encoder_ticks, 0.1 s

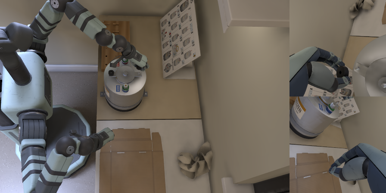R joints 159 78 68 133 78 -26 -60, 360 -266 1047, 0 0 -100, 83 56 0, 0, tips 13 37 104, 14 46 105, 5 37 57, -8 35 50. L joints 149 10 46 94 42 -19 -35, 551 58 1062, 9 20 -98, -88 47 2, 20, tips 13 -22 104, 20 -55 106, 5 -56 105, -8 -36 47. Torso joints 652. Base. Camera 372 -599 2264, 14 38 -91, 99 -14 9
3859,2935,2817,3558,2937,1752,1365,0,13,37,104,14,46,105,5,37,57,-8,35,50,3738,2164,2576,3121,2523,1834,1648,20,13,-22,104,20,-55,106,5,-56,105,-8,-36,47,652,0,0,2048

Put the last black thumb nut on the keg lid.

3860,2933,2818,3558,2936,1750,1368,0,13,39,103,14,44,104,5,37,57,-8,35,50,3705,2146,2590,3118,2532,1872,1668,6,15,-36,100,19,-47,104,5,-50,103,-8,-36,47,652,0,0,2048
